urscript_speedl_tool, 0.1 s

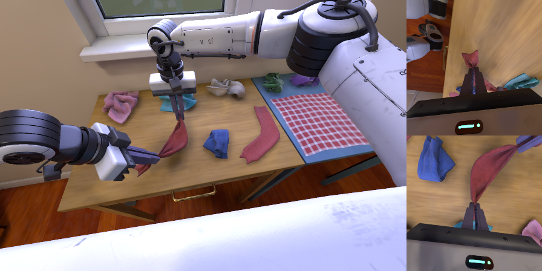R -88 396 365, 0 100 0, -99 0 -12, 6. L -152 392 189, 37 88 30, -63 0 78, 6. Base. Head -8 55. Camera 1275, 0 82 57, 100 0 0

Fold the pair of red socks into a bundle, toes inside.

speedl(in_tool([0.003, -0.101, -0.051, 0.00, 0.00, 0.00]), a=5) # right
rq_move(242) # right
speedl(in_tool([-0.092, -0.049, -0.007, 0.00, 0.00, 0.00]), a=5) # left
rq_move(243) # left
set_base([0.000, 0.000, 0.00])
set_head([0.00, 0.00])
